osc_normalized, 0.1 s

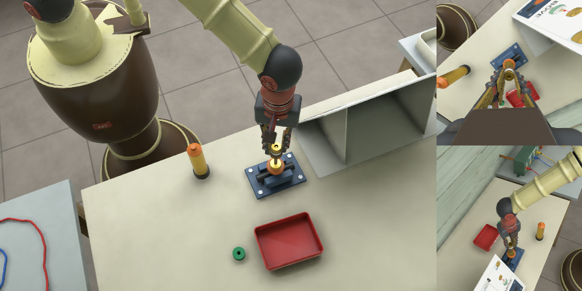R 491 505 184, 0 0 -100, 39 92 0, 23. Camera 932 381 995, -50 -2 -87, 16 98 -11

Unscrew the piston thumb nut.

[0.000, 0.000, 0.000, 0.004, 0.001, 0.334, 0.79]
